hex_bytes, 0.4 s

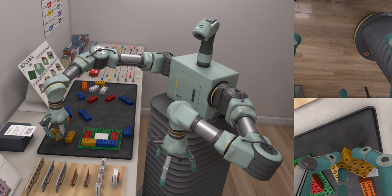R -336 777 1021, 0 100 0, -63 0 78, 25, tips 0 -11 146, 22 12 146, -21 12 146. L 144 710 781, 0 100 0, -55 0 83, 142, tips 0 82 147, 71 -41 147, -71 -41 147. Base. Camera 843, 4 48 88, 100 -8 0

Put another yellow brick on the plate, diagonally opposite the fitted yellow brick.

4DF7EE7EF7F27F6FD1EE98008008008008008008118077FA7FB8057FD800800800000800800800800800800800800800800800800
